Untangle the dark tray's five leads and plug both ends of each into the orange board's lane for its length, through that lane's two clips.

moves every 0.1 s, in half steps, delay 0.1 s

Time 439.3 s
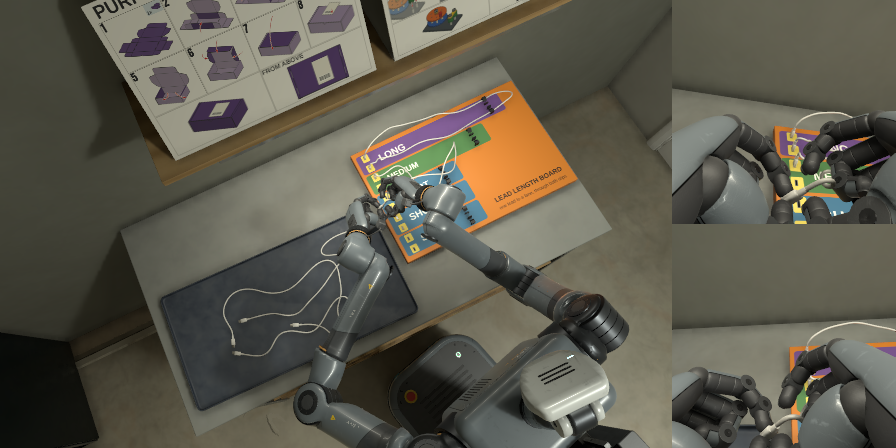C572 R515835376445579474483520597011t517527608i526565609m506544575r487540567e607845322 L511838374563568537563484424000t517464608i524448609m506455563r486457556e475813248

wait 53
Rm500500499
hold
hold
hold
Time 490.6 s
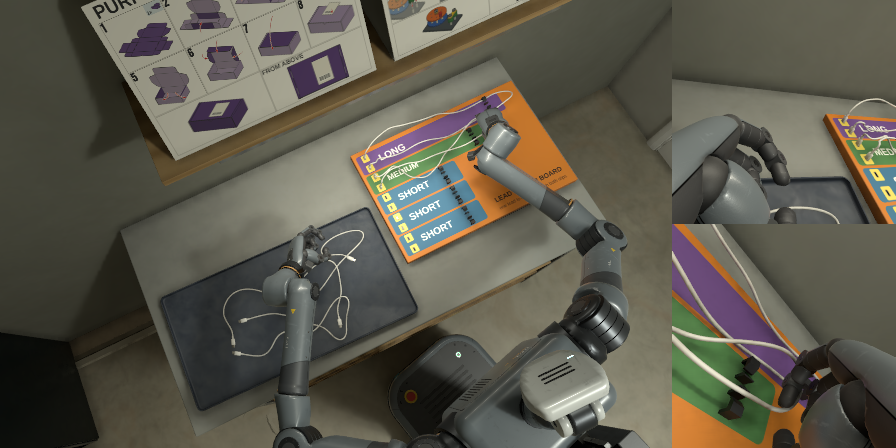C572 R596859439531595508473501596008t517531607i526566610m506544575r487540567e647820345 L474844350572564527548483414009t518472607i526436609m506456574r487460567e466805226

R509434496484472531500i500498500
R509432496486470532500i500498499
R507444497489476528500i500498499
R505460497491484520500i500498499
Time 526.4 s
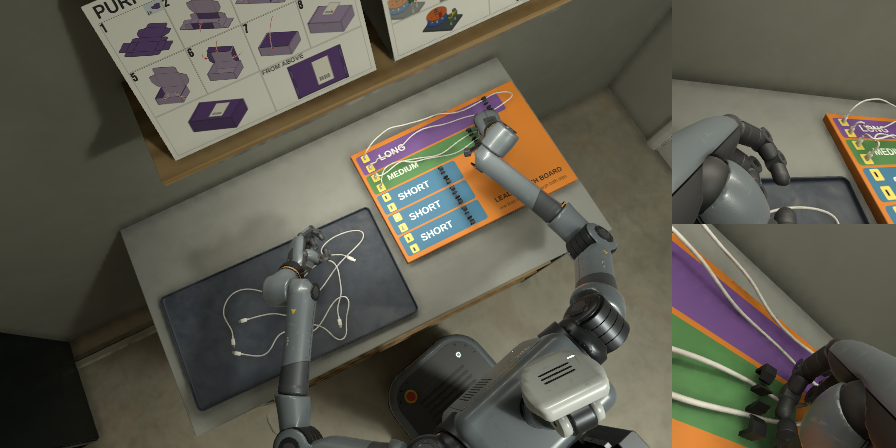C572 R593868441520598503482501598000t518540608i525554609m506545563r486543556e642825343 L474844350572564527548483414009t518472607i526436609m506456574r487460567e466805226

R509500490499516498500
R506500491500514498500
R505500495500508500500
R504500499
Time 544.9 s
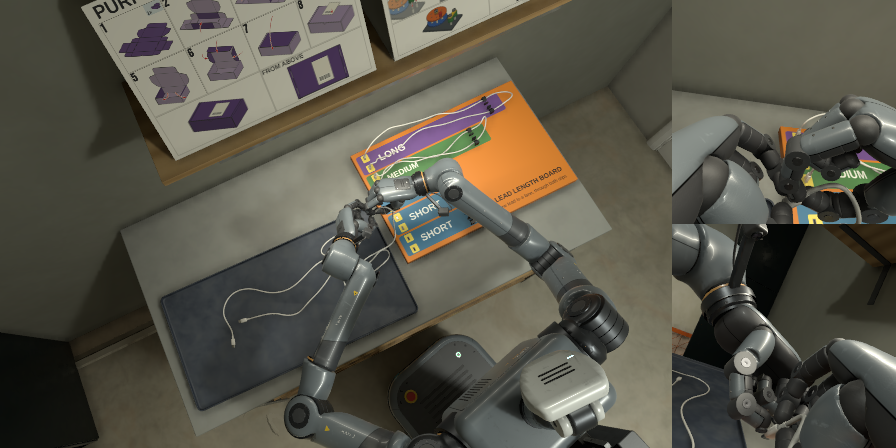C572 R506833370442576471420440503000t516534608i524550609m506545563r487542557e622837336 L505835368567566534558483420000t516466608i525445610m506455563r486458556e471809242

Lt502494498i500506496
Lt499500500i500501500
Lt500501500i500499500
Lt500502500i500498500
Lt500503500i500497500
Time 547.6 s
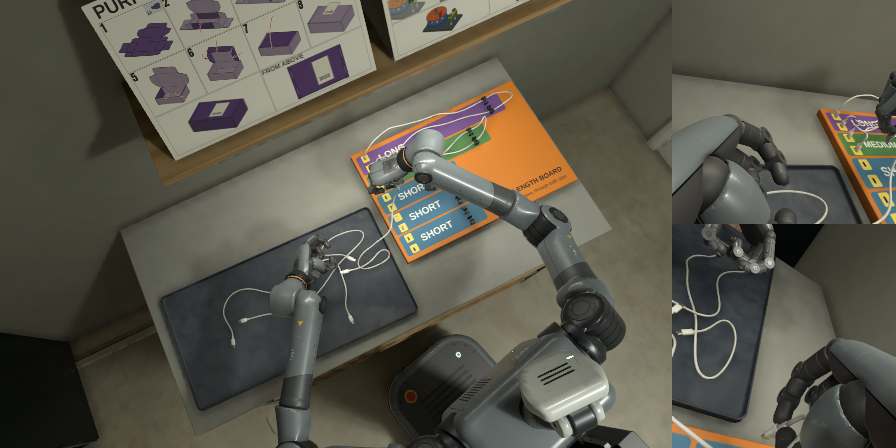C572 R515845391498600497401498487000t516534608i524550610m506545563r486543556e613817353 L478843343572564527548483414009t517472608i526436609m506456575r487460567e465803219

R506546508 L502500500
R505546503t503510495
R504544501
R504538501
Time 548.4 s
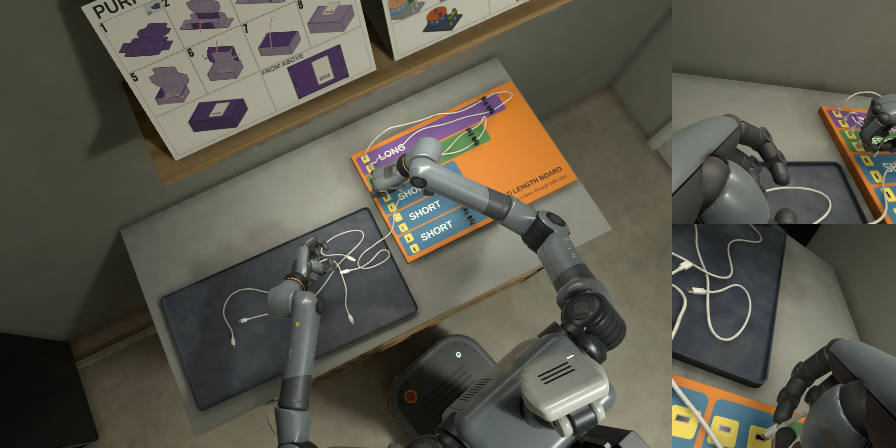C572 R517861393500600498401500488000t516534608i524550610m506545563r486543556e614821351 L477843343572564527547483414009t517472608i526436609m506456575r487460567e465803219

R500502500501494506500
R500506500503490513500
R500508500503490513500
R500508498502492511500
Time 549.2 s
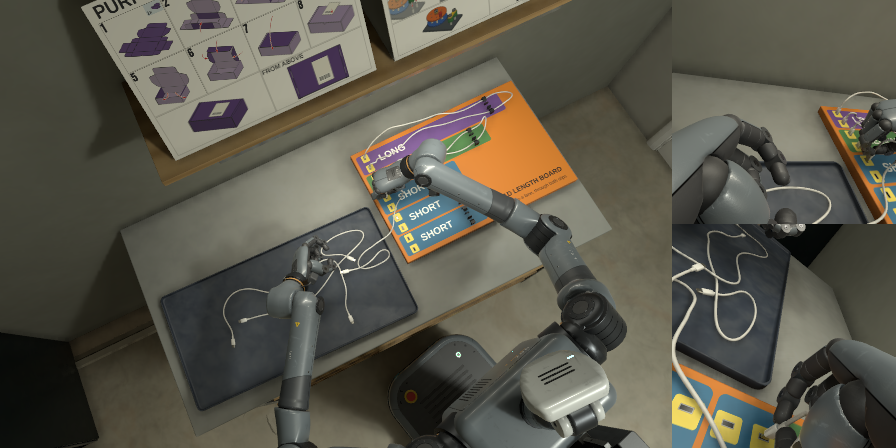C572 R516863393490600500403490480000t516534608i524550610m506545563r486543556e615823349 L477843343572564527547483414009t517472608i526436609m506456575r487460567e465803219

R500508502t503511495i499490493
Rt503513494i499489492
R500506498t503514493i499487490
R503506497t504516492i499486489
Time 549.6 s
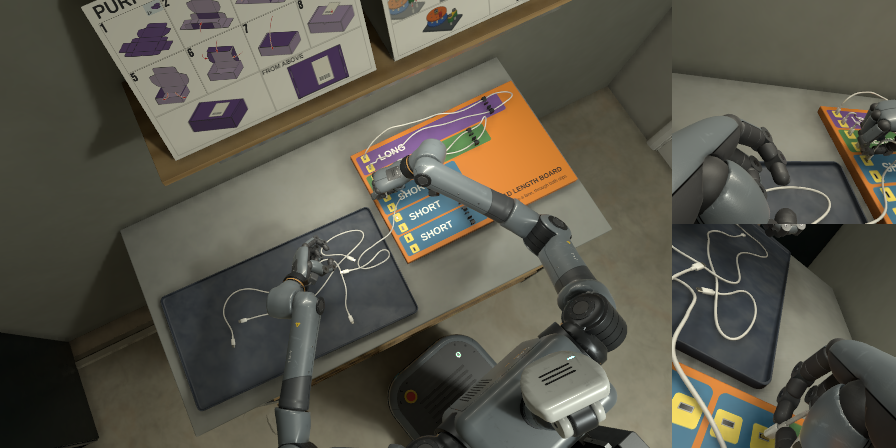C572 R516863393490600500403490480000t516534608i524550610m506545563r486543556e615823349 L477843343572564527547483414009t517472608i526436609m506456575r487460567e465803219

R502506499t504518491i499485488
R500506500t505519490i499483487
R500506502
hold
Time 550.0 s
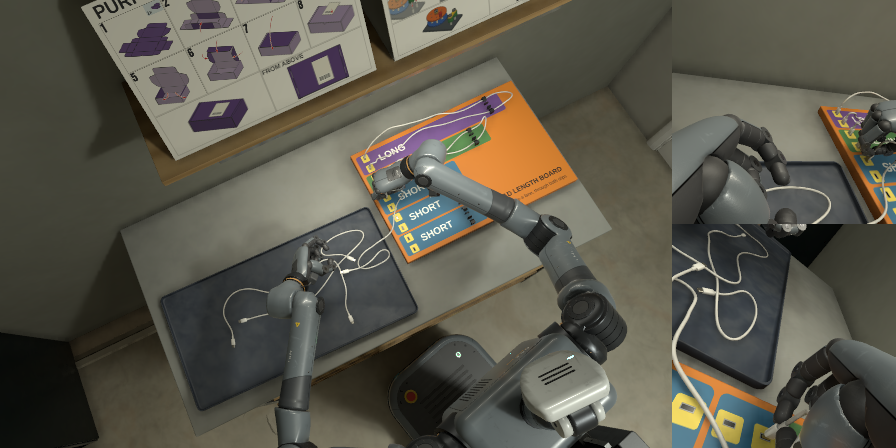C572 R516864393490600500403490480000t515534608i524550610m506545563r486543556e616824349 L477843343572564527547483414009t517472608i526436609m506456575r487460567e465803219

hold
R502510500
R502512499
R503514497
hold
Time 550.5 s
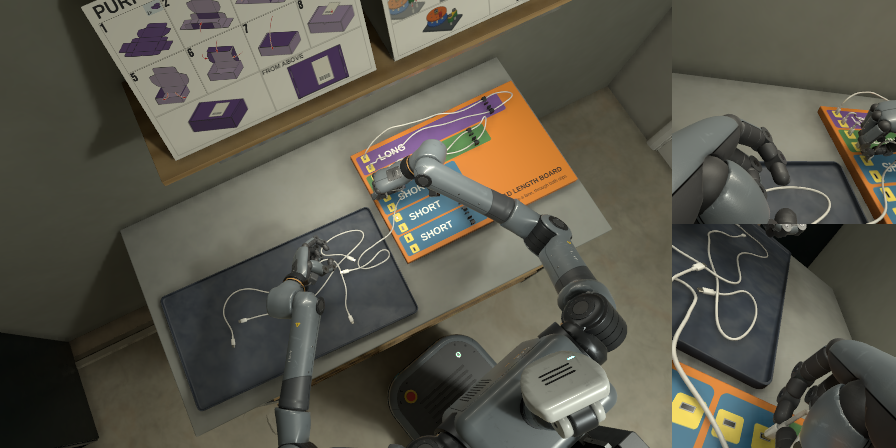C572 R516864393490599500403490480000t516534608i524550610m506545563r486543556e616824349 L477843342572564527547483414009t517472608i526436609m506456575r487460567e465803219

R502512500
R499512504
hold
R502512499
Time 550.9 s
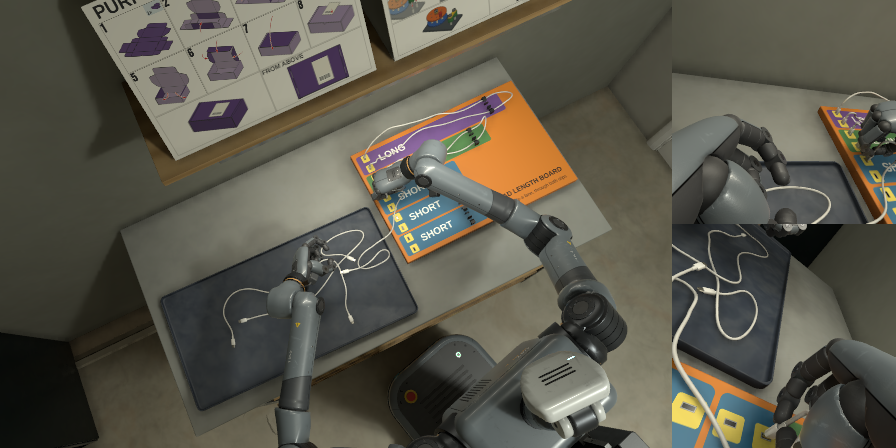C572 R516864393490600500403490480000t515534608i524550610m506545563r486543556e615824349 L477843342572564527547483414009t517472608i526436609m506456575r487460567e465803219

hold
R502512499
hold
hold
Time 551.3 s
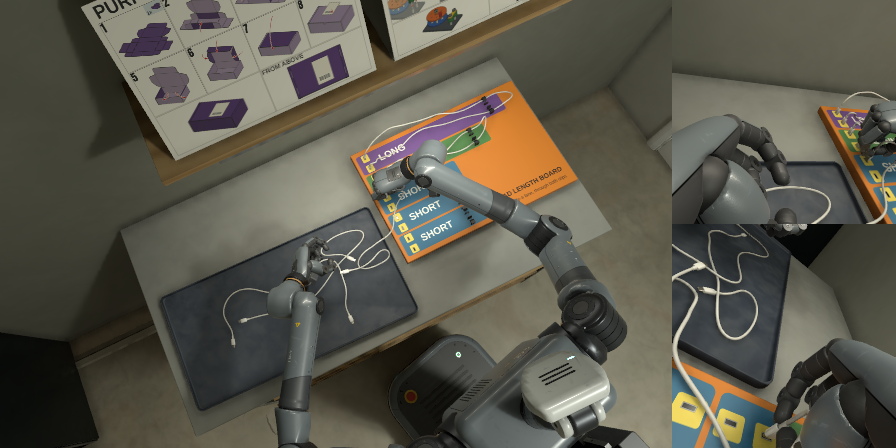C572 R517864393490599500403490480000t515534608i524550610m506545563r486543556e616824349 L477843342572564527547483414009t517472608i526436609m506456575r487460567e465803219

hold
hold
hold
hold
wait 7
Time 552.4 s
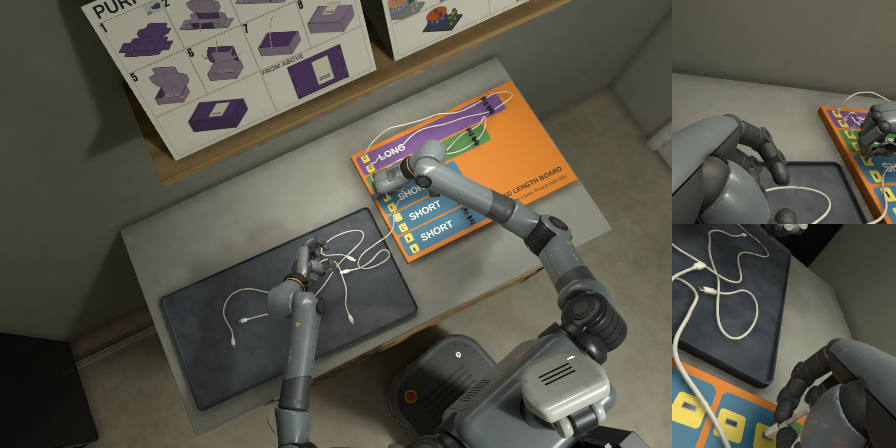C572 R517864393490600500403490480000t515534608i524550610m506545563r486543556e616824349 L477843343572564527547483414009t517472608i526436609m506456575r487460567e465803219

hold
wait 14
R502516500t506520489i499482485
R504522501t506521488i499481484
R504522499
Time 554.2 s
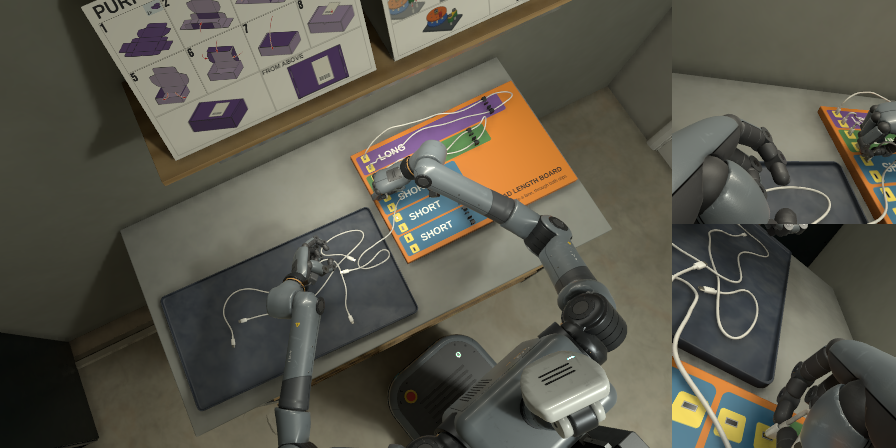C572 R517864393490599500403490480000t515534608i524550610m506545563r486543556e616824349 L477843343572564527547483414009t517472608i526436609m506456575r487460567e465803219

R502520499499500498500
hold
hold
hold
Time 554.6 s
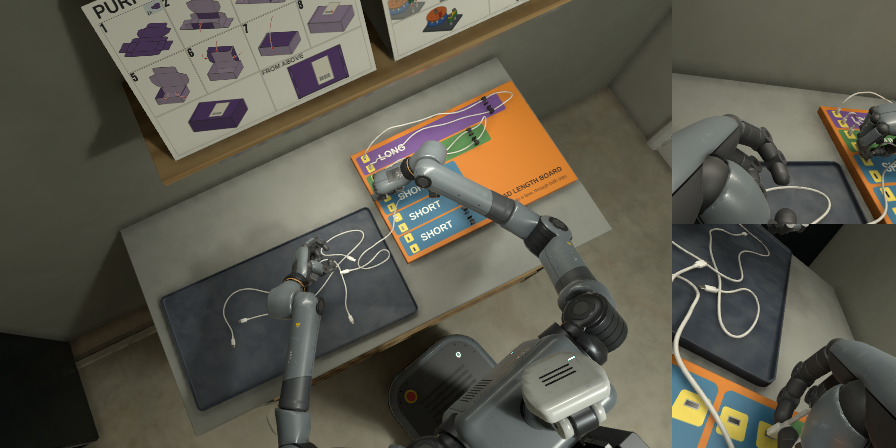C572 R517865393490600500403490480000t514535608i524550610m506545563r486543556e615824349 L478843342572564527547483414009t517472608i526436609m506456575r487460567e465803219

hold
hold
hold
hold
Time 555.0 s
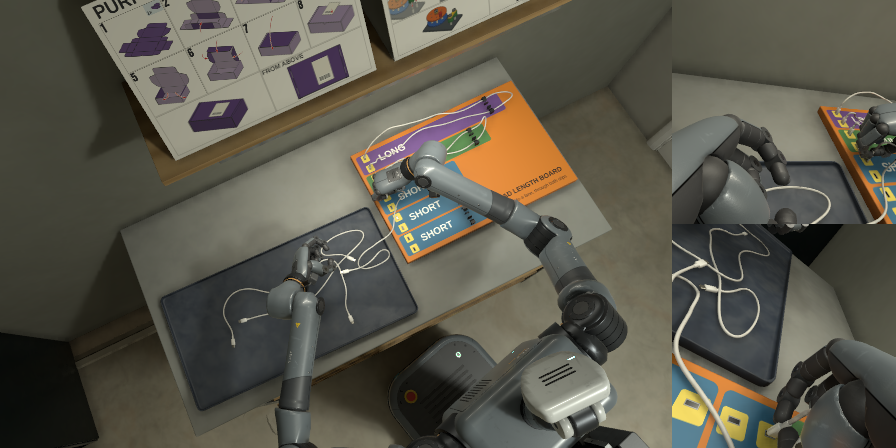C572 R517865393490600500403490480000t514535607i524550610m506545563r486543556e615824349 L478843342572564527547483414009t517472608i526436609m506456575r487460567e465803219

hold
hold
hold
hold
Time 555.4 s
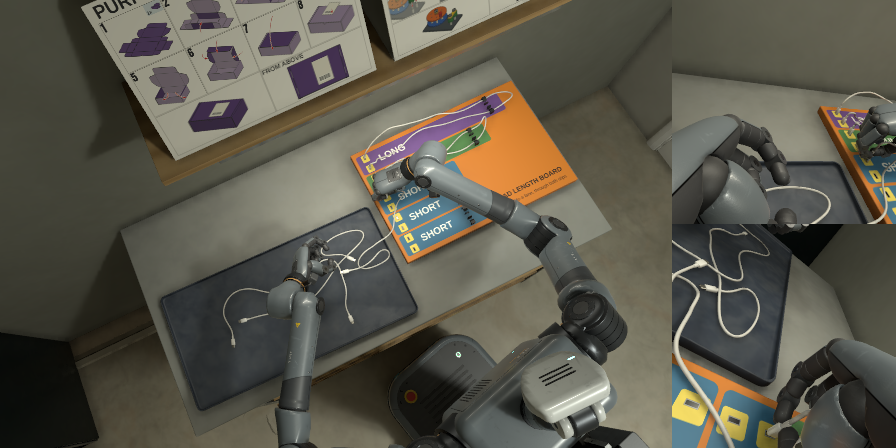C572 R517865393490600500403490480000t514535607i524550610m506545563r486543556e615824349 L478843342572564527547483414009t517472608i526436609m506456575r487460567e465803219

hold
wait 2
R504520499t507523487i499479482
R504524499t507524486i498478481
R504528499t507525485i498478480
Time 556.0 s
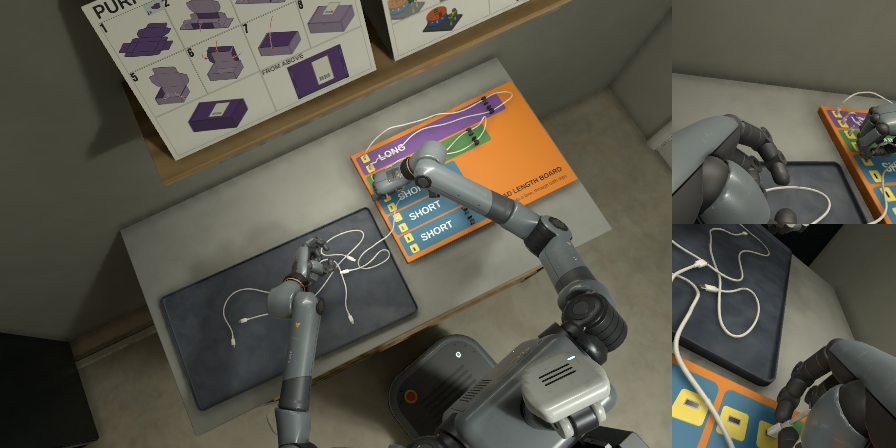C572 R517865393490599500403490480000t514535607i524550610m506545563r486543556e616824349 L478843342572564527547483414009t517472608i526436609m506456575r487460567e465803219

R506528499
R506528499
hold
hold
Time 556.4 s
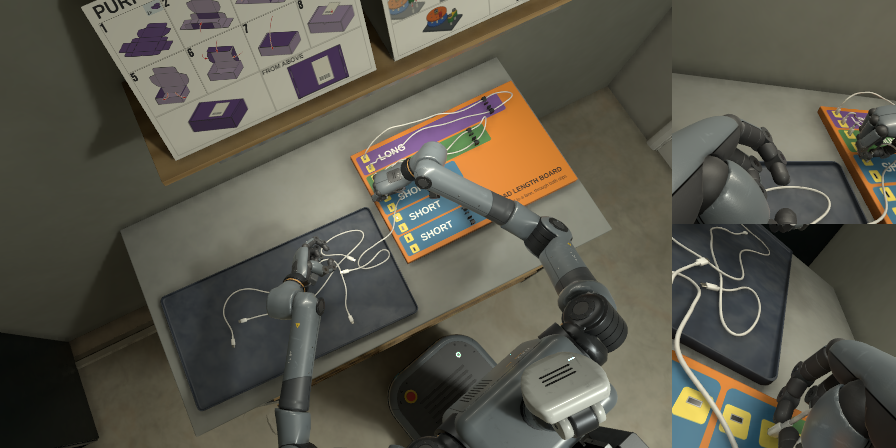C572 R517866393490599500403490480000t514535607i524550610m506545563r486543556e616824349 L477843342572564527547483414009t517472608i526436609m506456575r487460567e465803218

R502514500t507523487i498479482
R500502500t507522488i499480483r500500501
R500500500t506514493i499488489m500499502r500499503
Rt504500499i501506497m500500506r500499505
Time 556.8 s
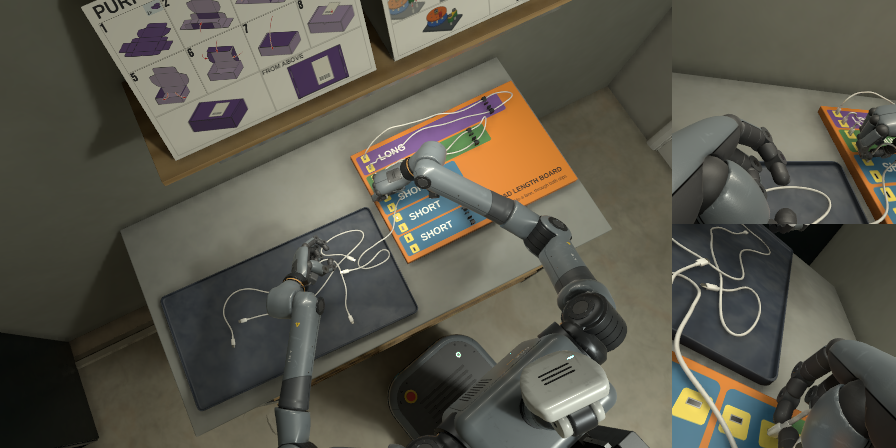C572 R517866393491600500402491480000t514535608i524550610m506545563r486543556e616824349 L477843343572564527547483414009t517472608i526436609m506456575r487460567e465803218

Rt504489501i502518499m500498508r500497508
Rt503486502i502520500m500499508r500498508
Rt501485502i501516501m500500506r500499509
Rt500494499i500506500r500500507
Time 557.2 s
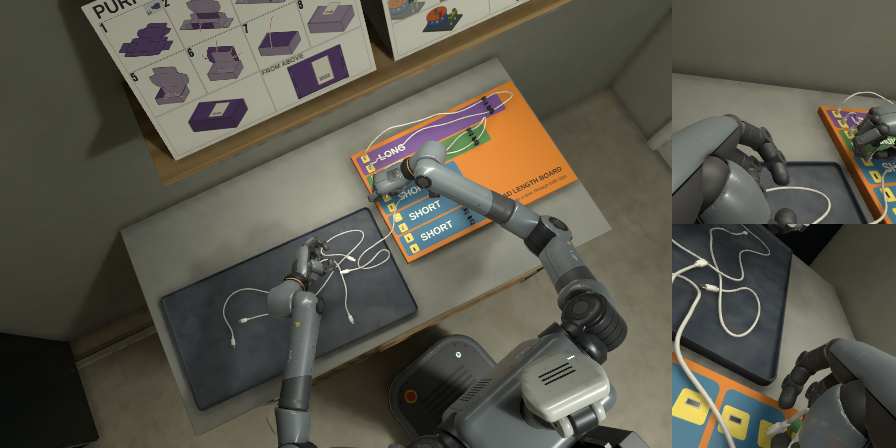C572 R517865393490600500402491480014t517525609i526567609m506543572r487540564e616824349 L477843343572564527547483414009t517472608i526436609m506456575r487460567e465803219

Rt500499498r500501506
Rm500500501
Rr500501502
Rt500501500r500501500
Rr500500499
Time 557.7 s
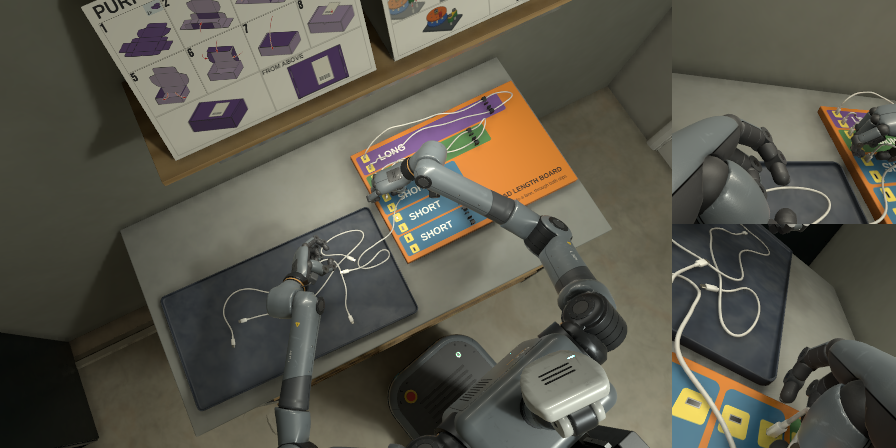C572 R517865393490600500402490480018t517522607i526570609m506544575r487541569e616824349 L477843343572564527547483414009t517472608i526436609m506456575r487460567e465803219

hold
R500500502r500500499 L500500500500500502500
R500484510r500500499 L503502497497502514500
R500462518 L506504493492502527500
R499436522r500500499 L511506490486504540500
R498422518t500502500i500497500 L513506487484504550500
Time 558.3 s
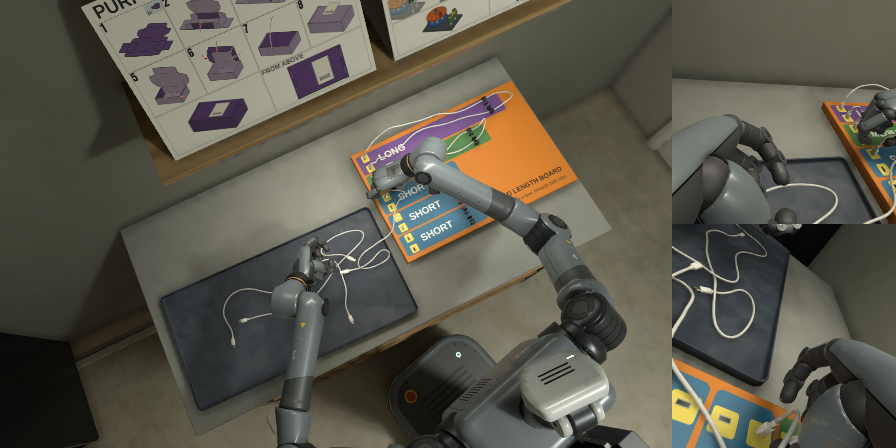C572 R517862395491600500402491480018t518523607i526570609m506544575r487541568e615822350 L478844342565572524548485414009t517472608i526436609m506456575r487460567e464802218

R506422510496508501500i500498500 L518506486484506552500
R516430504489518502500t500507498i499493498m500500498r500500497 L518508486483506554500
R523448497479534501500t500500499i500499500m500501500r500499500 L515510487483504554500
R530464493472548504500t500505498i499494498m500500498r500500499 L515514489483504554500
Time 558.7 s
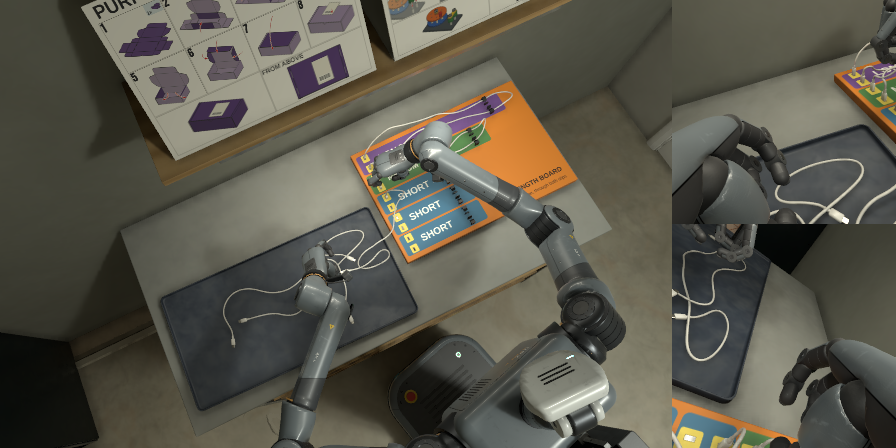C572 R518845397490599496401489487014t518525607i526567608m506544575r487541566e616818353 L480846338533594512549493413009t517472608i526436609m506456575r487460567e463799221

R536472488470554505500t500498501i500502501m500500501r500500501 L514516491484506552500
R540472487468556505500t500501501i500497500m500499500 L514520493485506544500e503502538
R541472485468556505500t500498502i500503502m500500501r500500501 L508536492492502527500e505510522
R539474484468554505500t500499501i500502501 L504552493e507520506
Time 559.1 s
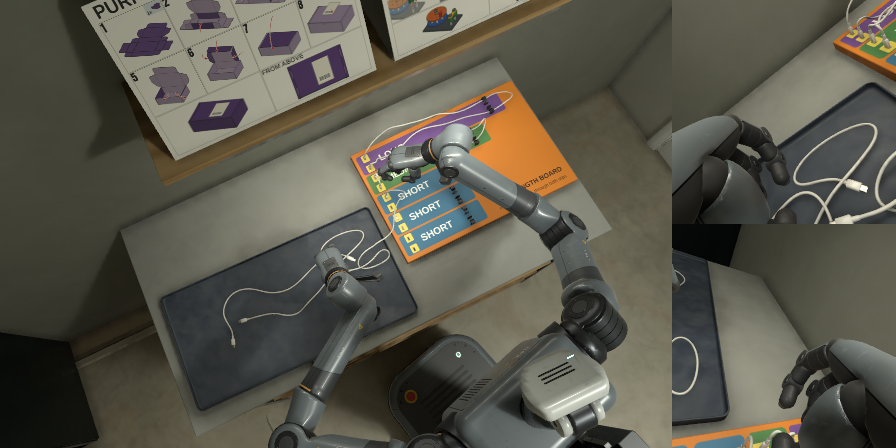C572 R525838395482596480405488528011t517527607i526565608m506544574r487540566e626822350 L481850336497600500547501412009t517472608i526436609m506456575r487460567e464799228

R539474484468552505500 L501554494
R537476484470550503500 L500542498
R530480487475542502500 L500524500
R523486491481530502500
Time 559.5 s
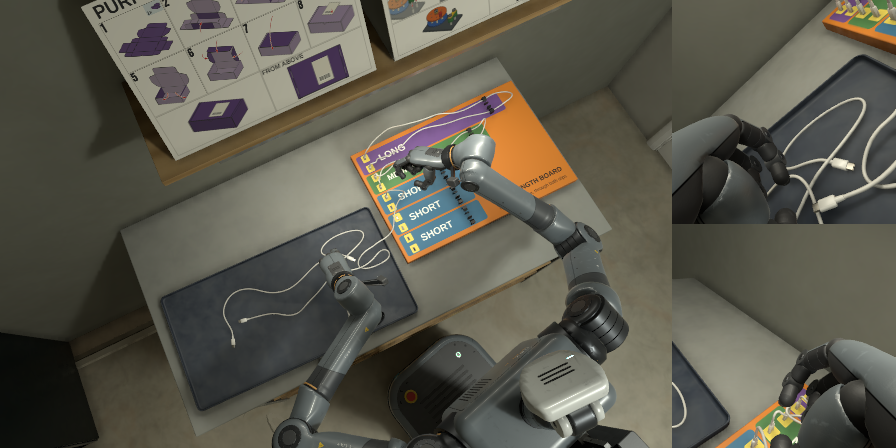C572 R533832391468589469424495565013t517526608i526567609m506544575r487540567e636827344 L482860335492600498547502412009t517472608i526436609m506456575r487460567e465804229

R511492496489516502500
hold
hold
L509512506
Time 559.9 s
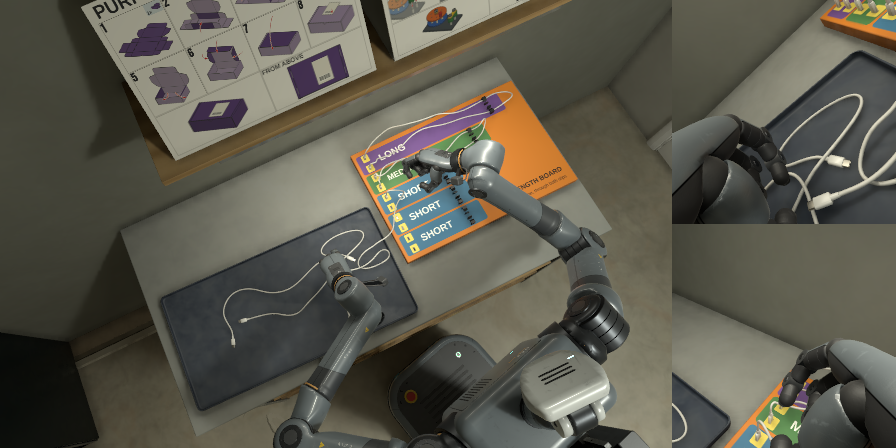C572 R536829390462586466434501575013t517526608i526567609m506544575r487540567e638829342 L482861335493600499547502412009t517472608i526436609m506456575r487460567e466804228

L516524510t500499500i500501500
L514526510
L507524506
L502524500
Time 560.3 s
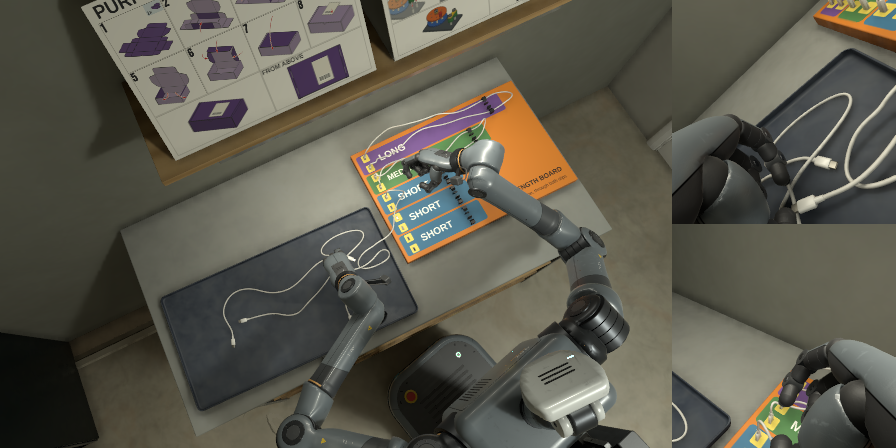C572 R536829390462586466434501575013t517526608i526567609m506544575r487540567e638828342 L484865337493600498547502412008t517471608i525436609m506456575r487460567e467807231

L500520498
L500510500
L500504500
hold
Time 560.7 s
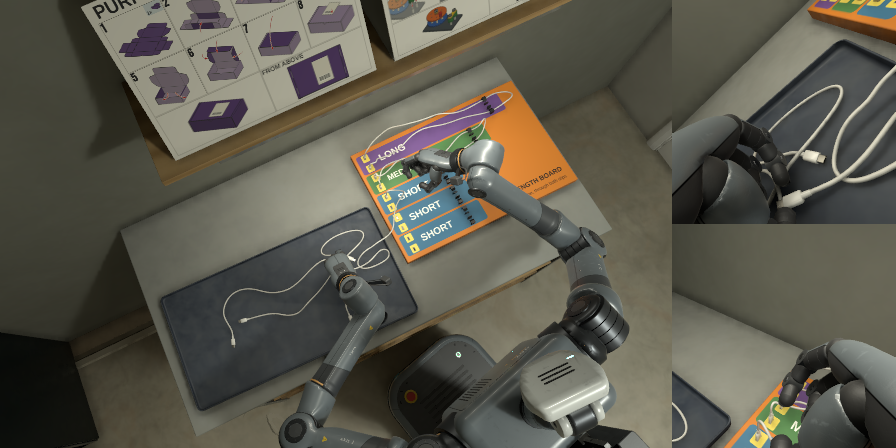C572 R536829390462586466434501575013t517526608i526567609m506544575r487540567e638828342 L484869337493600498547502412008t517471608i525437609m506456575r487460567e468809231

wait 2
Lt500498500i500502500
Lt500496500i500505500
hold
Lt500497500i500505500
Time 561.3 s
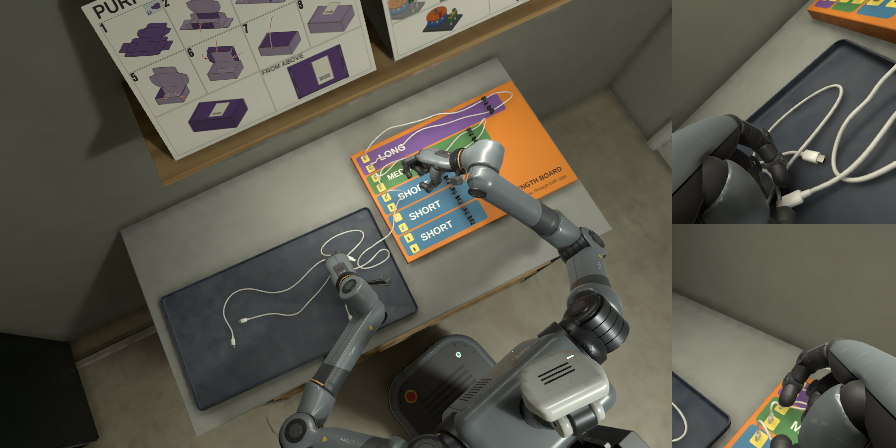C572 R536829390462586466434501575013t517526608i526567609m506544575r487540567e638828342 L484870337493600499547502412006t517469608i525438609m506456575r487460567e468809231

Lt500497500i500505500
Li500505500
Lt500497500i500505500
Lt500496500i500499500
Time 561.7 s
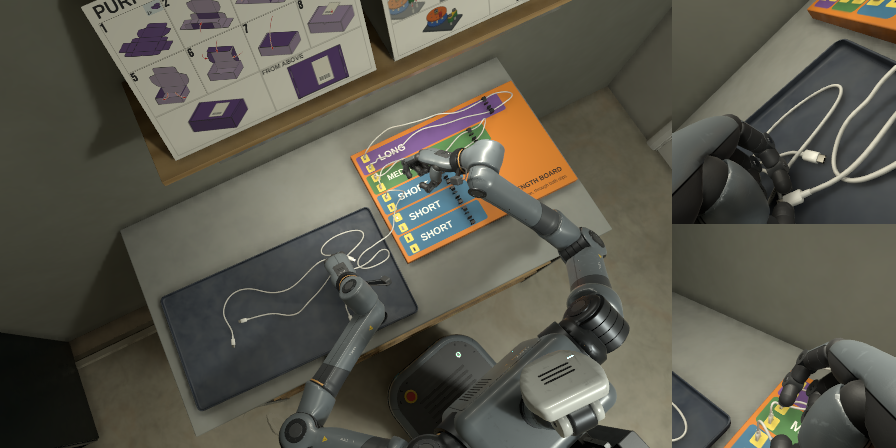C572 R536829390462586466434501575013t517526608i526567609m506544575r487540567e638828342 L484870337493600499547502412000t517466608i525444609m506456575r487460567e468809231

Lt501497498i500503498r500500499
Lt501492495i499507495m500500497r500500497
Lt502490494i499512493
Lm500500497r500500497
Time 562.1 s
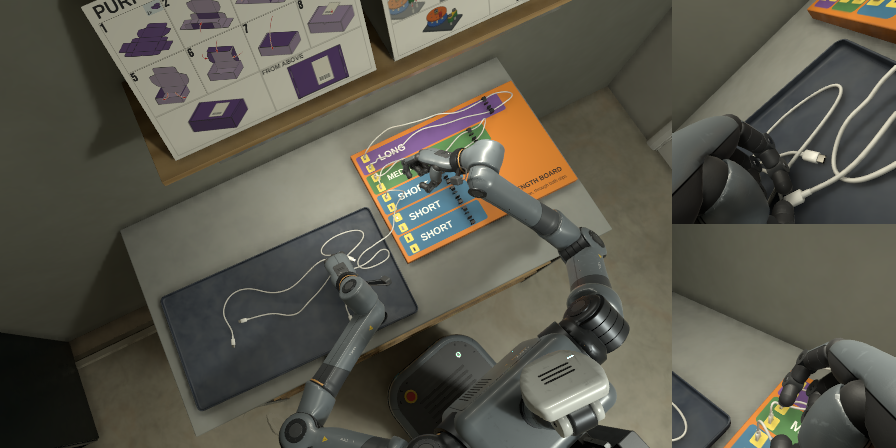C572 R536829390462586466434501575013t517526608i526567609m506544575r487540567e638828342 L484870337493600499547502412000t517465608i525444609m506456574r487460566e468809231

Lt502488494i499512493m500500497r500500497
Lm500500497r500500497
Lm500500497r500500497
hold
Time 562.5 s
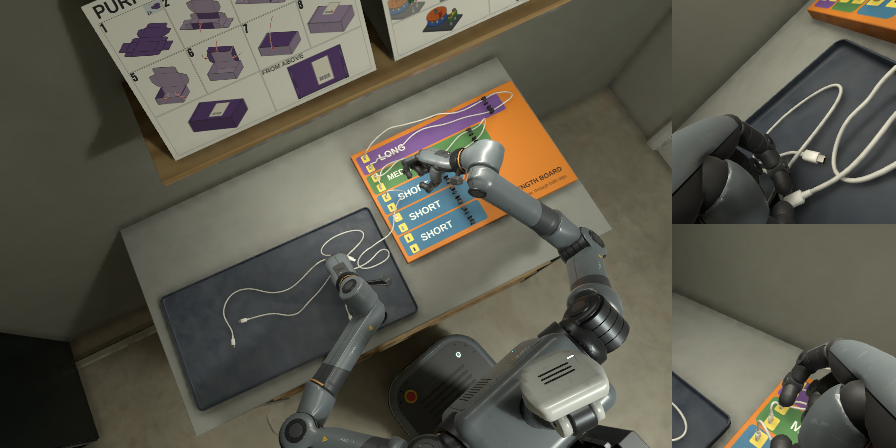C572 R536829390462586466434501575013t517526608i526567609m506544575r487540567e638828342 L484870337493600499547502412000t517465608i525445610m506456570r487460562e468809231

L500498500i499512492m500500497r500499497
L507494496
L512490491
L518494484m500500497r500499498
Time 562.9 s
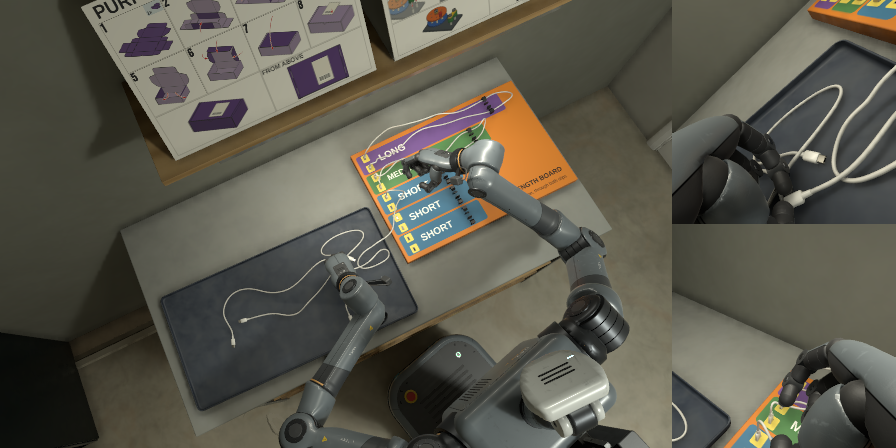C572 R536830390462586466434501575013t517526608i526567609m506544575r487540567e638828342 L485869336493600499547502412000t517465608i525445610m506456567r487459558e468809231

L519500480
L520502478
L518504477e499498487
L512510484
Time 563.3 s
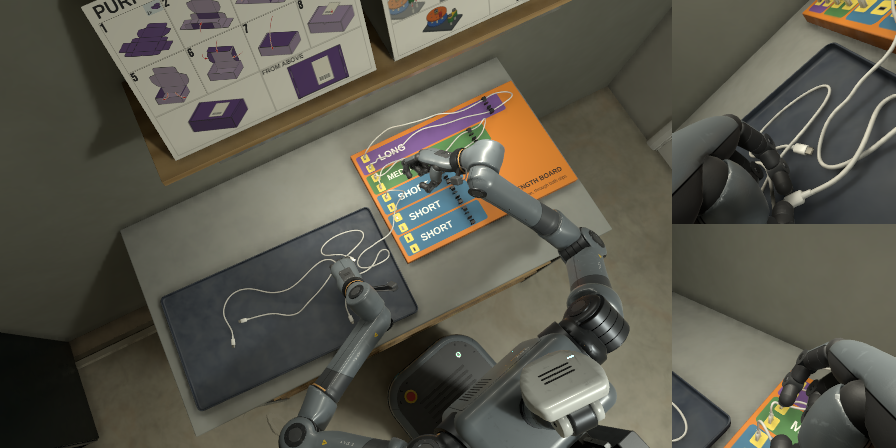C572 R536829390462586466434501575013t517526608i526567609m506544575r487540567e638828342 L489868332493600499547502412000t517465608i525445610m506456564r487458557e468810228

L506514493
L502512499499500498500
L500504500
hold
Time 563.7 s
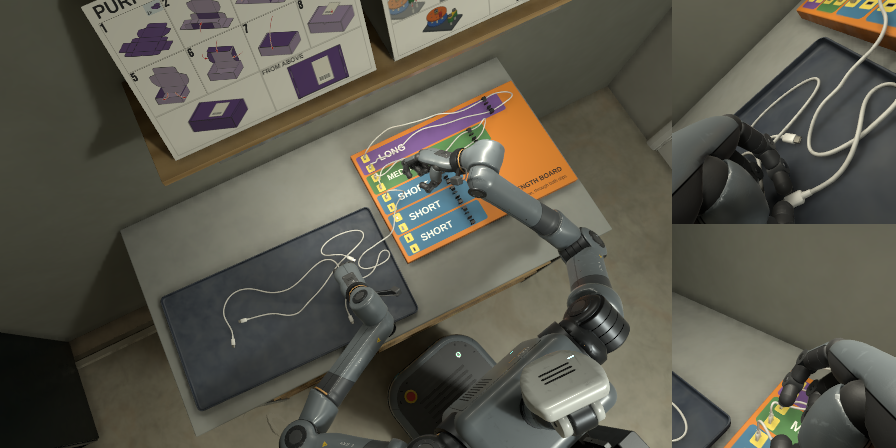C572 R536829390462586466434501575013t517526608i526567609m506544575r487540567e638828342 L491871330493600498547502412000t517465608i525445610m506456564r487458557e468810227

hold
Lt501494497i500506496
Lt499500500i500501500
Lt500501500i500499500
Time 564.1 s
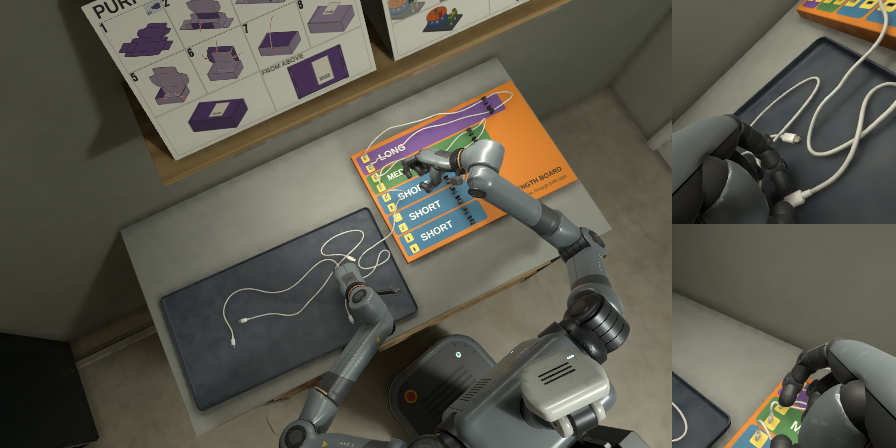C572 R536829390462586466434501575013t517526608i526567609m506544575r487540567e638828342 L491871330493600498547501412000t517465608i525445609m506456564r487458557e468810227

Lt500502500i500498500
Lt500503500i500497500
Lt500505500i500494500m500500502r500501502
Lt501505500i501493500m500500506r500501505
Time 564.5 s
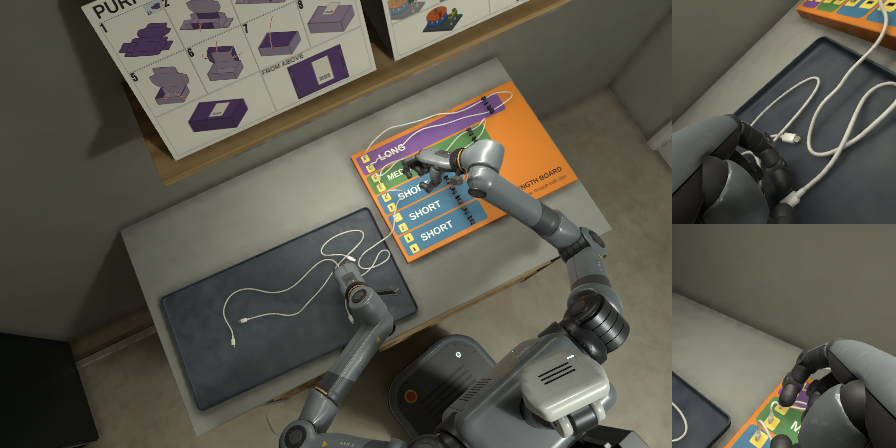C572 R536829390462586466434501575013t517526608i526567609m506544575r487540567e638828342 L491871330493600498547501412002t517468608i525443610m506456564r487458557e468810227

Lt501503500r500502506
Lm500500506r500501506
Lm500500506r500500505
Lr500500504
